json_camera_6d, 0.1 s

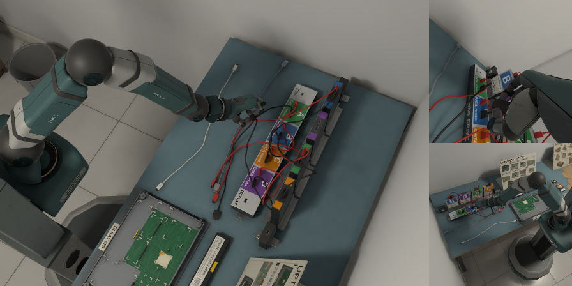R 122 -73 1475, 44 49 76, 80 -60 -7, 9, tips 18 30 107, 18 63 108, 6 44 65. Base. Camera 1431, -7 -44 -89
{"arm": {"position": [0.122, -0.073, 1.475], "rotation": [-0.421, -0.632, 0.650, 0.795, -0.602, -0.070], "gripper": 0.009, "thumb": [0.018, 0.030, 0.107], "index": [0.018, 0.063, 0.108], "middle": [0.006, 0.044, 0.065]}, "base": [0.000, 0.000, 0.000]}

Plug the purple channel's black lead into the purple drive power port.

{"arm": {"position": [0.099, -0.071, 1.487], "rotation": [-0.365, -0.748, 0.555, 0.849, -0.512, -0.130], "gripper": 0.000, "thumb": [0.018, 0.034, 0.105], "index": [0.019, 0.058, 0.106], "middle": [0.006, 0.044, 0.065]}, "base": [0.000, 0.000, 0.000]}
